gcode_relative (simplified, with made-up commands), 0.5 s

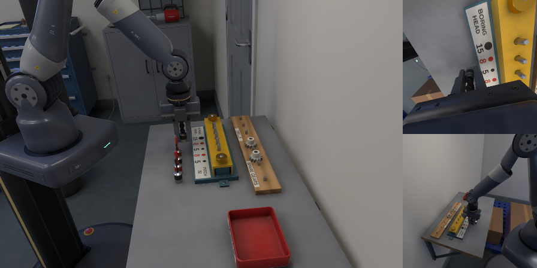R 400 180 46, -1 0 -100, 87 50 -1, 20. Base. Camera 815 -479 502, -41 76 -50, 90 44 -7

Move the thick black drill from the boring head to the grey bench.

G91 G1 X-9.7 Y-12.9 Z-28.1 A0.0 B0.0 C0.0 S0.2
